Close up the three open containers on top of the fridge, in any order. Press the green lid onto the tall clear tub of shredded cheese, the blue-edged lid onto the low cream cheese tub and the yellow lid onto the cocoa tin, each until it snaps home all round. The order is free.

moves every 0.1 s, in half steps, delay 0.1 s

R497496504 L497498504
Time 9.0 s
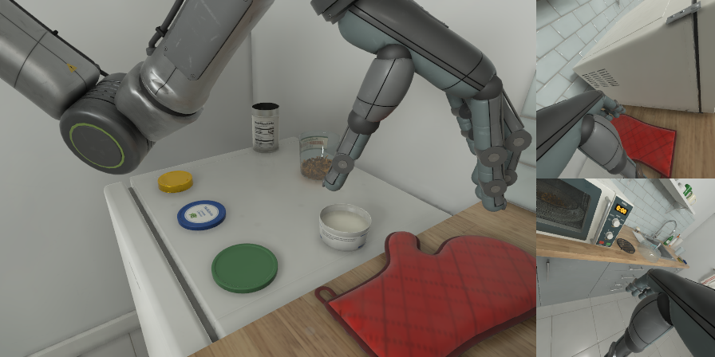C528 R484539136500600500597500478115t518487647i525624648m505625649r485625645l467623622e381521143 L536539319500600500403500522114t518513647i525376648m505376649r485375645l467377622e453538360

hold
Li501500500r500513501l500503501
R498498502 Li502500500m501500500r500549492l502526508
Li503500500m502500500r502569465l507563495
Lm502500500r503557438l509571461
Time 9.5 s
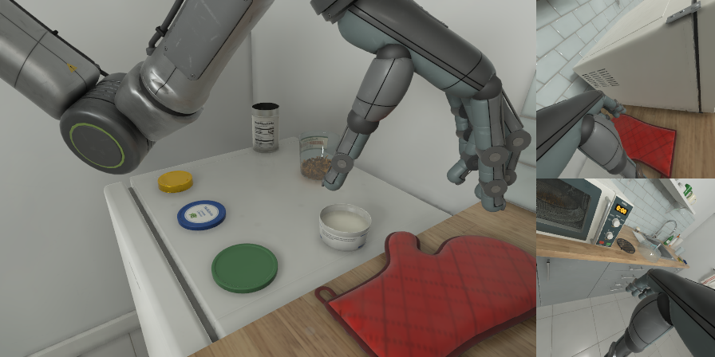C528 R484539136500600500597500478115t518487647i525624648m505625649r485625645l467623622e381521143 L536539319500600500403500522114t518513647i527376649m505376649r485411641l468396629e453538360

Lm502500500r503525446l506544446
Ll501511459
Ll500499485
Li500501500r500500498l500499494
